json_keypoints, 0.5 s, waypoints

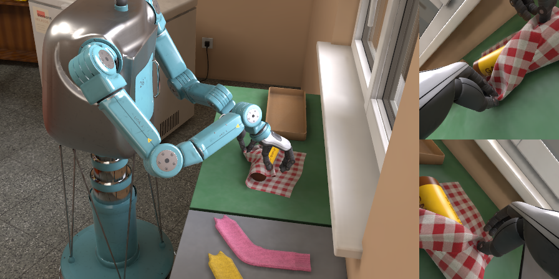R 570 -80 58, 1 0 -100, 98 20 1, 26, tips 15 27 125, 21 67 125, 4 67 125. L 471 65 15, 1 0 -100, -95 -32 -1, 0, tips 15 -37 125, 21 -50 125, 5 -48 125. Base. Camera 538 -1365 955, -12 84 -54, 99 16 4
{"right": {"points": [569.0, -80.4, 177.9, 548.1, -85.0, 57.7, 592.7, -75.7, 58.2], "thumb": [15.3, 26.6, 124.7], "index": [21.0, 66.9, 125.2], "middle": [3.7, 67.3, 124.7]}, "left": {"points": [470.3, 64.8, 135.2, 461.7, 61.5, 15.2, 480.6, 67.9, 15.3], "thumb": [14.6, -36.9, 125.0], "index": [21.3, -49.7, 125.4], "middle": [4.6, -48.3, 125.0]}, "base": [0.0, 0.0, 0.000]}

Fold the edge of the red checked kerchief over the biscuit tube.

{"right": {"points": [569.5, -80.3, 177.3, 548.3, -84.9, 57.1, 593.3, -75.5, 57.5], "thumb": [15.1, 26.6, 124.7], "index": [21.3, 67.2, 125.2], "middle": [3.7, 67.4, 124.7]}, "left": {"points": [472.7, 66.0, 141.3, 463.8, 63.2, 21.3, 482.9, 69.7, 21.4], "thumb": [17.0, -60.3, 116.2], "index": [19.6, -33.7, 118.5], "middle": [4.9, -42.2, 121.7]}, "base": [0.0, 0.1, 0.000]}
